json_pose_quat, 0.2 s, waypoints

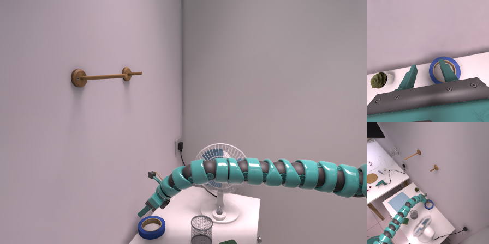R 925 89 918, 67 10 -74, 16 -99 0, 56. Camera 386 748 1508, 46 -85 -25, -88 -48 0
{"arm": {"position": [0.925, 0.089, 0.918], "rotation": [0.027, -0.930, -0.073, -0.360], "gripper": 0.056}}

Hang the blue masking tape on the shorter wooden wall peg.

{"arm": {"position": [0.925, 0.090, 0.894], "rotation": [0.028, -0.931, -0.072, -0.358]}}
